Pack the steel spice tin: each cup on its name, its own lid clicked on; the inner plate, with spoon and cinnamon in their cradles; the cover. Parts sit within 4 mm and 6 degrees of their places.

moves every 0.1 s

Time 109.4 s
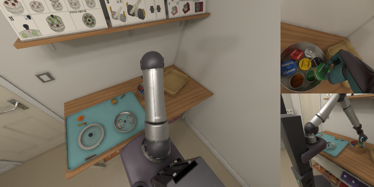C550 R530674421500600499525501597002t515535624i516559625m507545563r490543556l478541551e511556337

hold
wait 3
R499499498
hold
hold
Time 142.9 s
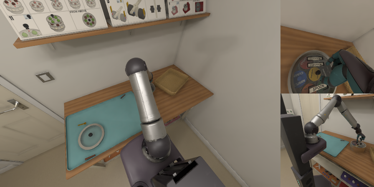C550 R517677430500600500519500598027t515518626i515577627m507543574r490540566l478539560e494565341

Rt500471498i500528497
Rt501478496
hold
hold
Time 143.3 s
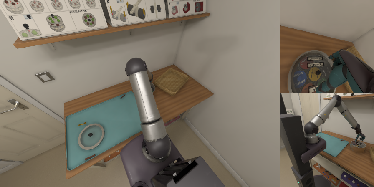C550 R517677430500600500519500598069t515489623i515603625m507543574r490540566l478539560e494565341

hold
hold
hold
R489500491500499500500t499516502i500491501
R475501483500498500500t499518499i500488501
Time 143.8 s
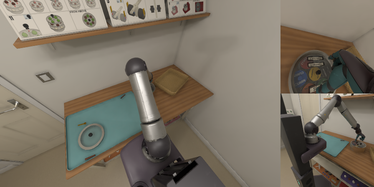C550 R516677429500600500518500598061t515495624i515598626m507543574r490540566l478539560e494565341

R459502472500496500500t500516496i500489500
R448502465500495500500t500511490
R442503461500494500500t501511485i500493490
R439503459500494500500t501511487i501489482
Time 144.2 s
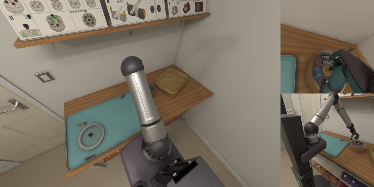C550 R500678419500600500513500599036t516513612i515585621m507543574r490540566l478539560e490560335

R438504458500494500500t501513491i501489483
R438506458500494500500t501510496i501491490
R438507458500494500500t501511499i501490498e472495476
R439508458500494500500i501488500e469498476
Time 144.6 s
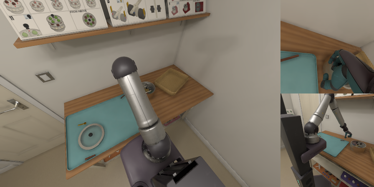C550 R483679408500600500508500600019t517525606i516574608m507543574r490540566l478539560e483556328

R440508458500494500500t500497500i500499499e466500474
R440509459500494500500t500496500i501496500e462503472
R439509459500494500500t500498500i500497500e459507468
R439510459500494500500t500502500e455510463
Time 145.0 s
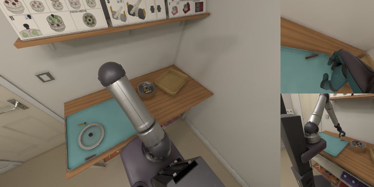C550 R461683394500600500500500600015t517525606i517566608m507543574r490540566l478539560e472557320

R439510459500494500500t500504500e459511464
R439510459500494500500t500501500e470508471
R440509459500494500500t500503499i500496499m500500499r500500499l501500499e480506479
R440510459499494500500t501502500i500499500m500501500r500500501l501500500e486505485
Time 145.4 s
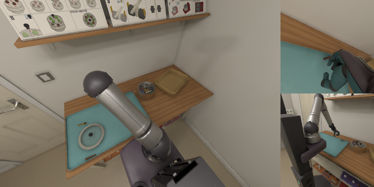C550 R442686382500600501494499600011t517528606i518563607m507543574r490540566l479539559e461559310

R441510459499494500500t500502499i500498499r500500499e487506488
R440510459499494501500t501501500i500502500m500500501r500500501
R439509459500495501500
R439509459500495501500t500500501
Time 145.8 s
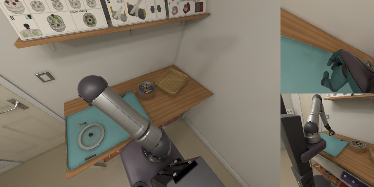C550 R422689369500600500488500599010t518529606i518565607m507543575r490540566l479539560e457561306

R439509459500494500500
R440509459500494500500e483516491
R440509459500494500500e481519490
R440509459500494500500e480521489
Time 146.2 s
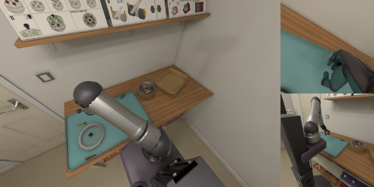C550 R403692357501600500482500598010t517529607i518565607m507543575r490540566l479539560e452566304

R440510459500494500500e480523490
R440509459500494501500e480526491
R440509459500494501500e480528491
R440509460500494501500e480530490
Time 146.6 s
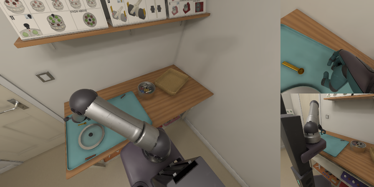C550 R384695345500600500475500597010t517529607i518565607m507543575r490540566l479539560e446573301

R445508462500495500500e480531490
R452507467500496500500
R468505477
R483502488500498501500
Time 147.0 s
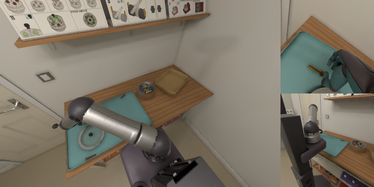C550 R369698335501600500471500596010t517529607i518565607m507543575r490540566l479539560e441582298

hold
hold
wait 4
R502498501
hold
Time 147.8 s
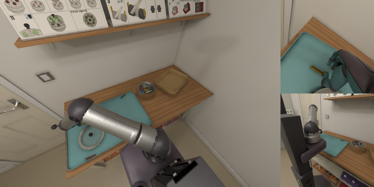C550 R368698335500600500471500596010t517529607i518565607m507543575r490540566l479539560e441583298

hold
hold
hold
R502514499
R502528499
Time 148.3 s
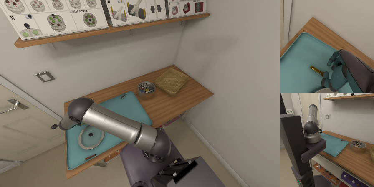C550 R368698335500600500471500596010t517529607i518565607m507543575r490540566l479539560e441583298

R502538499
R501536500
R501525500
hold
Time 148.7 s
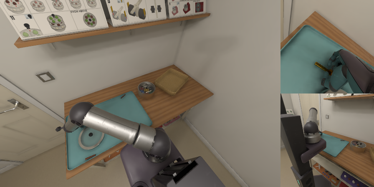C550 R369709335500600500471500596010t517529607i518565607m507543575r490540566l479539560e438591298

hold
Rt500505500i500496501
hold
Ri500495500
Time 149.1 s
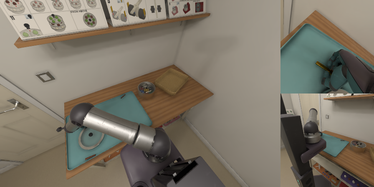C550 R368711335500600500470500596005t517533607i518562608m507543575r490540566l479539560e437592298

Rt500502500i501495500
Ri501495500
Rt500501500i501495500
Ri499500500
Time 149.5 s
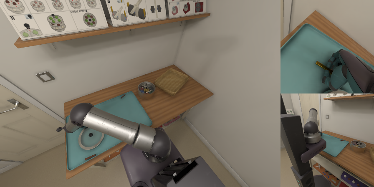C550 R368711335500600500471500596001t517534607i519557608m507543575r490540566l479539560e437592298

Rt500500499i500499499m500500499r500500499
Rt500502497i500498498m500500497r500500497l500500498
Rt501502498
Rt501503499i501496499m500500497r500500497l501500497
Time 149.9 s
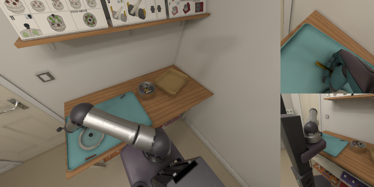C550 R368711335500600500471500596000t517535605i519557607m507543572r490540564l479539558e437592298

Rm500500497r500500497l501501497
Rm500500497r500500497
Rt500504499m500500497r500500497l500500498
Rm500500497r500500497l500500498
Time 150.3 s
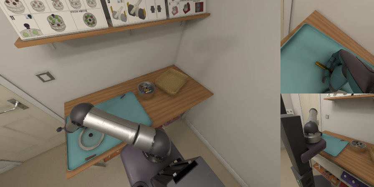C550 R368711335500600500471500596000t518535606i519556607m507543569r490540561l479540555e437592298

R501498499
R501492500m500500497r500501498l500501498e500496497
R501485500
R501480500
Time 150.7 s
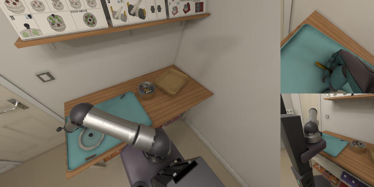C550 R369709335500600500471500596000t518535606i519556608m507544565r490541558l479540553e437591298

R502478500i500496498m500501499r500501499l500501499
R502478500
R501477500
R501482499
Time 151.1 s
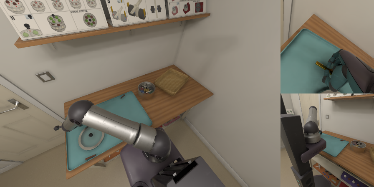C550 R369703335500600500471500596000t518535606i519556608m507544564r490542558l478541552e439586298

hold
hold
hold
hold
R508487503
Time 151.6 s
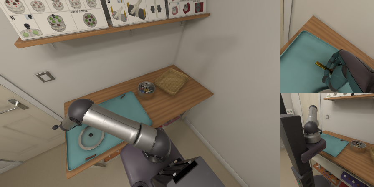C550 R368700335500600500471500596000t518535606i519556608m507544564r490542557l478541552e440584298

R516476508
R532473518500499500500
R548478526e521464506
R560486533500498500500e522466506
